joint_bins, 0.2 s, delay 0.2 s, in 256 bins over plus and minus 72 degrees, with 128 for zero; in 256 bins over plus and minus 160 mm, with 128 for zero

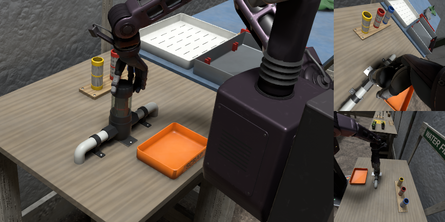R joints 127 8 -134 95 117 -69 139, 486 -26 155, -10 33 -94, 27 -90 -34, 68, tips 13 -1 104, 18 80 105, 3 80 105, -10 80 102, -24 81 90. Torso joints 603. Camera -293 624 765, 57 -61 -55, -67 -73 11

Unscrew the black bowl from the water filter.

128 128 128 128 128 128 128 216 128 128 128 128 128 128 128 128 128 128 128 128 128 128 128 128
